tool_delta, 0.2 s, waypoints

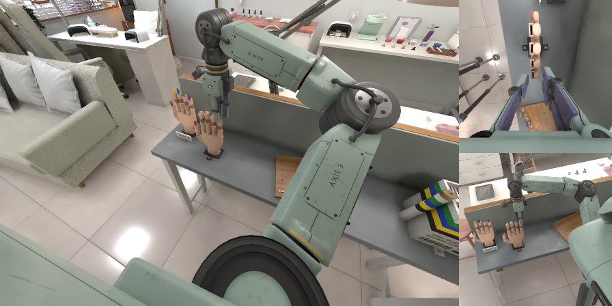R -34 346 481, 0 100 0, 45 0 89, 26. Base. Camera 566, 0 75 66, 100 0 0

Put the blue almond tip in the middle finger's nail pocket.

R469497487500500498484
